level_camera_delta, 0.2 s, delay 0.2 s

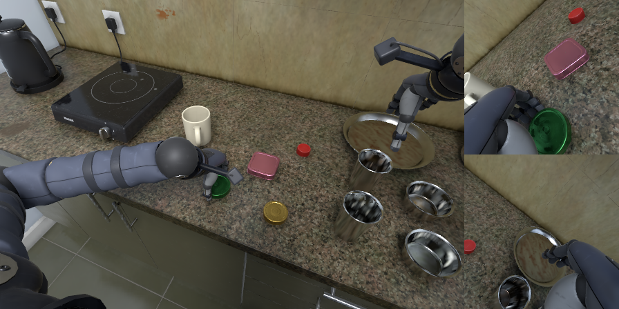R 319 319 381, 0 100 0, 38 0 93, 96, tips 15 -12 123, 21 106 124, 4 106 125, -13 107 122, -28 104 102. L -42 517 388, 0 100 0, -37 0 -93, 68, tips 15 -6 124, 21 -89 125, 4 -87 125, -12 -85 122, -28 -88 109. Camera 532, 0 73 69, 100 0 0

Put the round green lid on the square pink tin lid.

R500500500 L502485501500500500482t501484499i500511500m500504499r500503500l500504500
